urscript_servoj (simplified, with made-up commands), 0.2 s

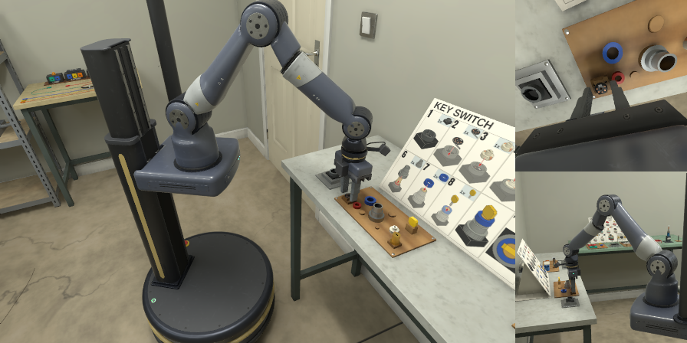R joints 8 51 79 0 50 -42, 558 -74 835, 0 0 -100, 55 -83 0, 36. Torso joints 487. Base. Camera 492 -856 1417, -21 81 -55, 97 22 -6
servoj([0.1471, 0.8847, 1.3765, -0.0043, 0.8788, -0.7315])
rq_move(172)
set_torso([0.487])
set_base([0.000, 0.000, 0.0000])

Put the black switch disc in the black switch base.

servoj([0.1467, 0.8839, 1.3777, -0.0048, 0.8797, -0.7309])
rq_move(218)
